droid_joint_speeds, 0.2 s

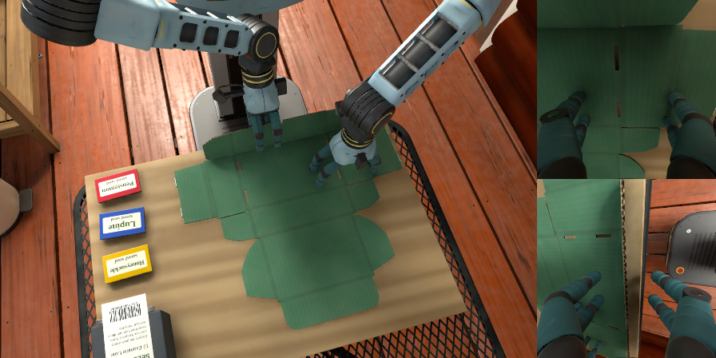R joints 120 14 -122 131 -100 60 116, 339 -33 791, 30 0 -95, -95 0 -30, 64, tips 19 -41 131, 19 40 131, -19 39 131, -19 -40 131. L joints 112 28 -128 103 -76 59 156, 450 115 765, 1 -1 -100, -1 100 -1, 109, tips 19 63 131, 19 -62 132, -19 -60 132, -19 62 131. Torso joints 565. Base. Camera 773 -133 1560, -39 10 -92, 24 97 0

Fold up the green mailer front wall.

[0.00, 0.00, 0.00, 0.00, 0.00, 0.00, 0.00, 0.42, 0.000, 0.000, 0.000, 0.000, 0.000, 0.000, 0.000, 0.000, 0.000, 0.000, 0.000, 0.000, 0.00, 0.00, 0.00, 0.00, 0.00, 0.00, 0.00, 0.05, 0.000, 0.010, -0.003, 0.000, -0.004, -0.006, 0.000, -0.011, -0.005, 0.000, 0.008, -0.006, 0.000, 0.000, 0.000, 0.00]
